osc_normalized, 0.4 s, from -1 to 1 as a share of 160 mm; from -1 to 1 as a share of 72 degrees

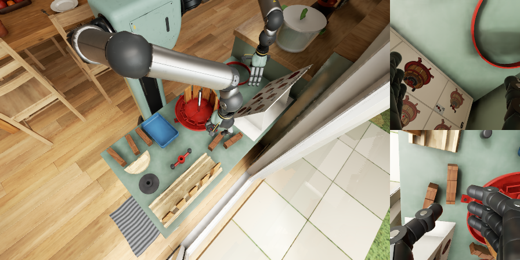R 546 -27 198, -6 -1 -100, -96 -26 6, 32, tips 0 -26 145, 23 24 146, 0 24 146, -23 24 147. L 425 422 135, 0 1 -100, -67 74 0, 126, tips 0 76 145, 23 -74 147, 0 -74 147, -23 -74 147. Base. Camera 722 -365 912, -31 33 -89, 70 71 2

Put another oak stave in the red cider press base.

[0.443, -0.462, -0.159, -0.003, 0.004, -0.157, 0.50, 0.000, 0.000, 0.000, 0.000, 0.000, 0.000, 0.000, 0.000, 0.000, 0.000, 0.000, 0.000, 0.000, 0.000, 0.000, 0.000, 0.000, 0.000, -1.00, 0.000, 0.000, 0.000, 0.000, 0.000, 0.000, 0.000, 0.000, 0.000, 0.000, 0.000, 0.000, 0.000, 0.000, 0.000]
